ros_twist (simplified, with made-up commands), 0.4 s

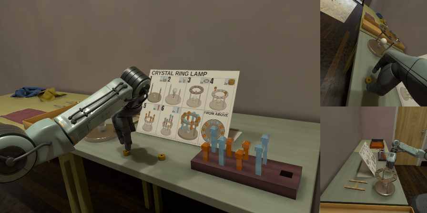R 627 152 47, 0 0 -100, 18 98 0, 22, tips 19 27 148, 20 84 149, 8 52 89, -13 48 79. Base. Camera 297 -530 397, 56 77 -29, 79 -61 -9

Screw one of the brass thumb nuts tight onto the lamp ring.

twist: {linear: {x: -0.001, y: -0.002, z: -0.005}, angular: {x: 0.00, y: 0.00, z: 0.00}}
gripper: {position: 0.022}
thumb: {thumb_x: 0.000, thumb_y: 0.000, thumb_z: 0.000}
index: {index_x: 0.000, index_y: 0.000, index_z: 0.000}
middle: {middle_x: 0.000, middle_y: 0.000, middle_z: 0.000}
ring: {ring_x: 0.000, ring_y: 0.000, ring_z: 0.000}
cmd_vel: {linear: {x: 0.000, y: 0.000}, angular: {z: 0.000}}
